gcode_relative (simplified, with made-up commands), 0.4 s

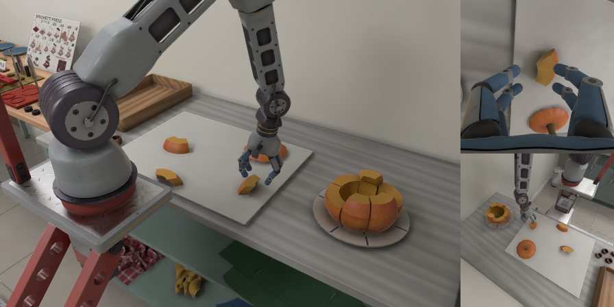R 627 -151 77, -3 14 -99, -21 97 14, 53, tips 18 -35 146, 18 34 146, -18 35 147, -18 -35 147. Base. Camera -193 -627 751, 69 49 -54, 57 -82 -2

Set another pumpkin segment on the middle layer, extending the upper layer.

G91 G1 X-3.9 Y8.1 Z-13.2 A0.0 B0.0 C0.0 S53.4
